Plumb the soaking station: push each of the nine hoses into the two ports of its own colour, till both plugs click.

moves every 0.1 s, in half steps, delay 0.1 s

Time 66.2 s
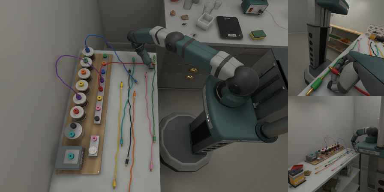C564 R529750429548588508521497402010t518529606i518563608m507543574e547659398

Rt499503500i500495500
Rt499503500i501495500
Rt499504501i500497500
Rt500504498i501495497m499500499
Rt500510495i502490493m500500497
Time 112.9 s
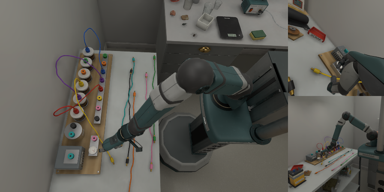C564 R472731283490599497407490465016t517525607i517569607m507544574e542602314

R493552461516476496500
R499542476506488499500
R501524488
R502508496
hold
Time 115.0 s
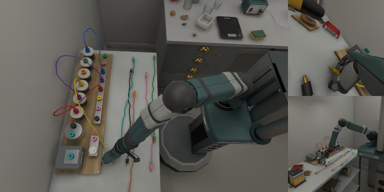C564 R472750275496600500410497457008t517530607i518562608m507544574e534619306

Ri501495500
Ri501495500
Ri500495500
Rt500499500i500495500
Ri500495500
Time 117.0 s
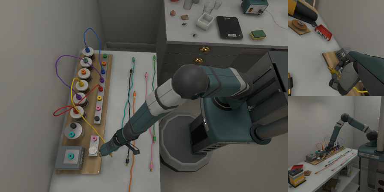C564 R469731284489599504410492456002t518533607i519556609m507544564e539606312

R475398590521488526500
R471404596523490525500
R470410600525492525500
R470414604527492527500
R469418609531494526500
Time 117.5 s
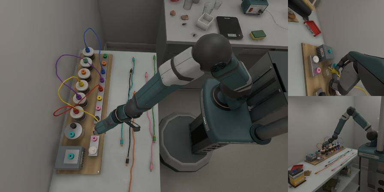C564 R461705308466591521418482445002t518533607i519556609m507545563e550590325

R467422613531496524500
R467426615533498522500
R466432619535500522500
R464440623537502522500
R464468623537502520500
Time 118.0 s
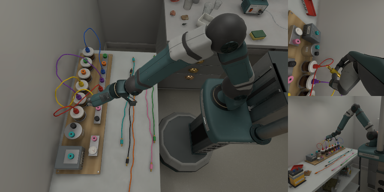C564 R452685337447572544424482437002t518533607i519556609m507545563e558583335

R464504621538504518500
R471552598538500518500
R483598558538494518500
R495630525534492514500
R501640508525492511500
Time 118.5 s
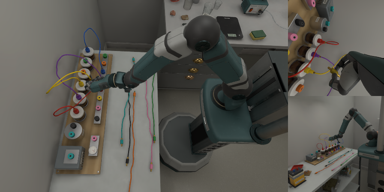C564 R445695361437545563427493432002t518533607i519556609m507545563e547592343

R502630502517496506500
R502608500
R502584498
R502562498500500500500
R502538498
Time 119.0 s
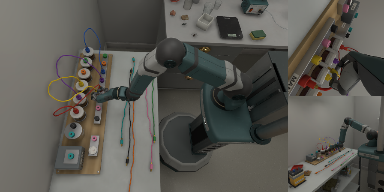C564 R445723361433536566429497430002t518533607i519556609m507545563e529616345

R500516498
hold
Rt500513493i504481486
R502500500
R502504500
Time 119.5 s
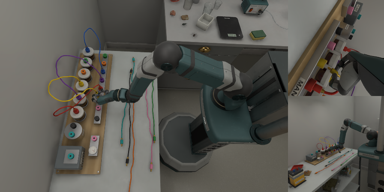C564 R445726361433536565429497430002t517533607i519555609m507545563e527621345

R502510496
R502516496
R502518496
R502514498500500500500
R505510493
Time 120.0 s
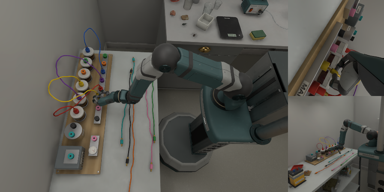C564 R445729360433536565429497429002t517533607i519556609m507545563e526623345

R509510491500498500500
R513510490
R511508493
hold
hold
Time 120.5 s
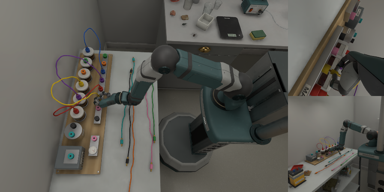C564 R447731359432536564430496429002t516533607i519556609m507545563e526624344

hold
R506510501498500502500
R506518503498502502500
R506522503
R506524503
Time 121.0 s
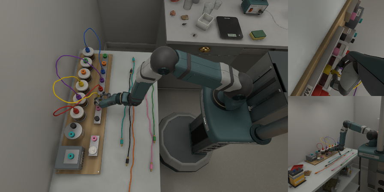C564 R447732359432535564430495429002t515533607i519556610m507545563e525626344

R504524503
R507528505t504512493i504481485
R506526503t505514491i504481487
hold
R504518503500500498500
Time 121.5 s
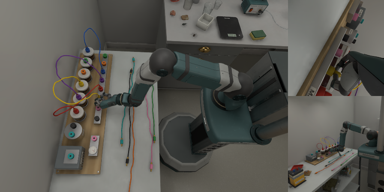C564 R447734359432534565430494429002t514534606i518557610m507545563e524629345

hold
hold
R502508502t504510494i503485491
R502498500t501504498i501494497
R500496500t500499500i500501500
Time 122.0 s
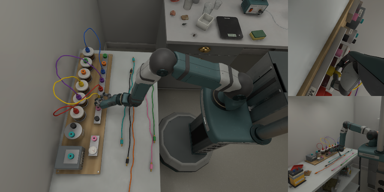C564 R447734359432535564430494429002t514534606i518557610m507545563e524628345

R502498500t499497500i499503500
R513496494t499494500i499505499
R531492486500498500500t500489501i499513498m500499505
R552486482t502493501i499512498m500499506
R570482481500498500500t503498500i499506499m500500506
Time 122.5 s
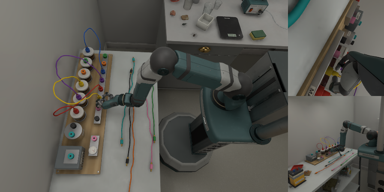C564 R452733357431535564431495428015t514525607i517567609m507544565e525626344

R597480482494500499500m499500506
R612476480483502496500i500498500m499500505
R602470474467506490500m500499504
R578464464452510484500t501500500m500500502
R555460455443512481500
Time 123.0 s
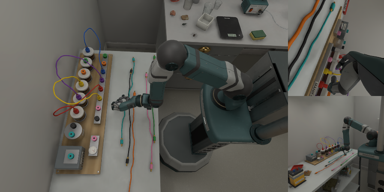C564 R476727350435549558429486431016t516525607i517569608m506543573e530615342

R538458445443514481500
R526466434443514479500
R517478425443514477500
R506498419445516474500
R496514416446516472500
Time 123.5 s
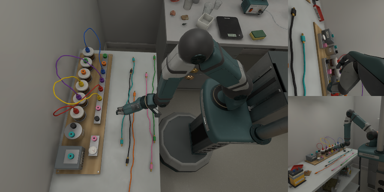C564 R485720333453583530417471453016t517525607i517569608m506544574e543596335

R488530419450520470500
R485538421450524470500
R487544429452528471500
R490548437456530471500
R494548448460534471500
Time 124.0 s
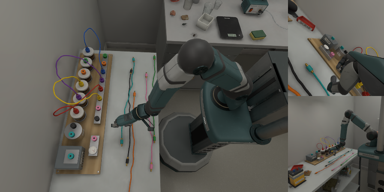C564 R484730312480598496403480484016t517525607i517569608m506544574e542598327

R495546458464534472500
R498542468476524481500
R499538476487512490500
R500524486
hold
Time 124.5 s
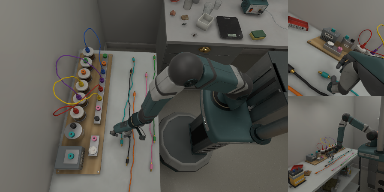C564 R483741303495597477400497507016t517525607i517569608m506544574e537606322

hold
hold
hold
R499514488504492502500
R497526476508486501500
R499534476508486499500
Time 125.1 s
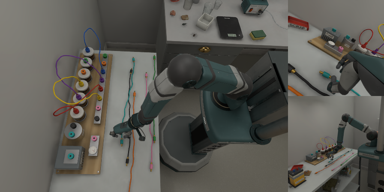C564 R483742302495597477400496505016t517525607i517569608m506544574e536608321

R500534484506488499500
R501528492
R500520496
R500512498
hold
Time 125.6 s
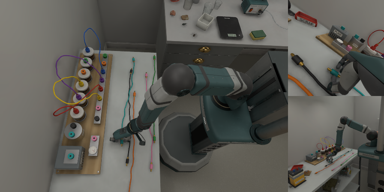C564 R483750298497598482400497496016t517525607i517569608m506544574e533614318

hold
Rt501504500i501495500
hold
R500504502500500502500i501495499
R498504502t501503500i501495499
